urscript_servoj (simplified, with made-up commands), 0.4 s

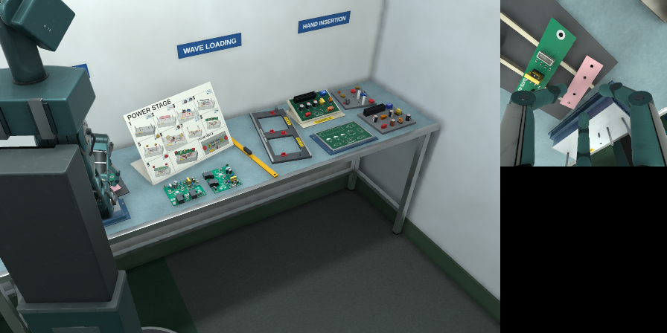R joints -11 12 97 19 -73 151, 490 116 67, 0 0 -100, -76 -65 0, 57, tips 0 -38 152, 31 18 152, -31 18 152. Torso joints 741. Base. Camera -766 -429 1145, 78 -1 -62, -2 -100 -1
servoj([-0.1937, 0.2068, 1.6861, 0.3355, -1.2803, 2.6372])
rq_move(157)
set_thumb([0.000, -0.038, 0.152])
set_index([0.031, 0.018, 0.152])
set_middle([-0.031, 0.018, 0.152])
set_torso([0.741])
set_base([0.000, 0.000, 0.0000])

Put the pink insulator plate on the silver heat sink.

servoj([-0.1935, 0.1982, 1.6230, 0.3438, -1.2133, 2.6120])
rq_move(149)
set_thumb([0.000, -0.039, 0.152])
set_index([0.034, 0.019, 0.152])
set_middle([-0.034, 0.019, 0.152])
set_base([0.000, 0.000, -0.0003])
